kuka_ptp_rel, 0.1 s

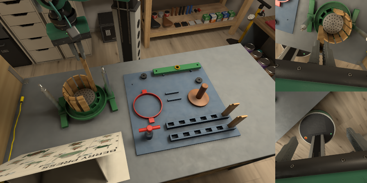R joints 93 42 -80 132 -80 97 -89, 402 -136 330, 0 0 -100, 0 -100 0, 110. L joints 106 30 -103 96 104 -84 -78, 598 110 313, -1 0 -100, 62 -79 -1, 8. Torso joints 757. Base. Camera 922 426 684, -53 -18 -83, -30 95 -2

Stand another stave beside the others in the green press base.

L: PTP_REL {A1 -0.78, A2 0.21, A3 -0.25, A4 0.29, A5 -0.78, A6 0.60, A7 0.11}
L: GRIP(0.0)
